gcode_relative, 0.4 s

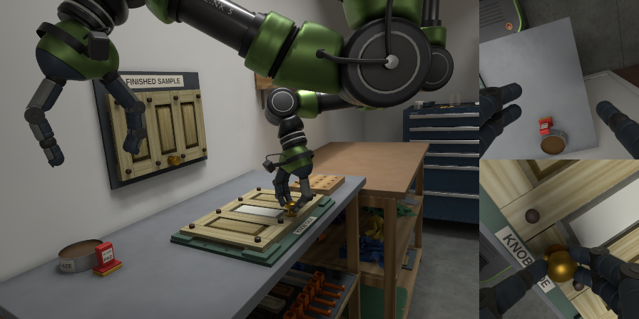R 336 -10 51, 21 -11 -97, 88 -41 24, 20, tips 0 -18 144, 12 18 146, -12 20 146. L 390 440 272, 0 0 -100, 36 93 0, 74, tips 0 46 146, 12 -45 147, -12 -45 146. Base. Camera 3 678 320, 56 -81 -19, -83 -55 -9

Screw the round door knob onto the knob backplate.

T1 G91 G1 X2.4 Y0.8 Z-0.6 A-0.1 B-0.2 C-50.3 S5.5
T2 G91 G1 X0.0 Y0.0 Z0.0 A0.0 B0.0 C0.0 S74.3
